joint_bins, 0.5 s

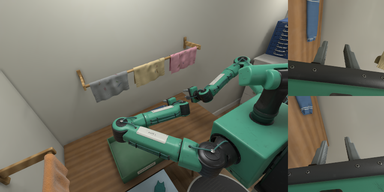R joints 100 32 -105 131 27 -91 15, 578 -87 1033, 90 -1 -44, 44 -1 90, 40. L joints 96 39 -99 136 26 -92 9, 557 116 1047, 89 -2 -45, 45 -1 89, 37. Torso joints 596. Base. Camera -103 559 1730, 74 -32 -60, -48 -87 -13

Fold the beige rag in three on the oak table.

134 136 122 142 108 119 132 92 125 114 123 122 102 119 134 92 129 128 128 128
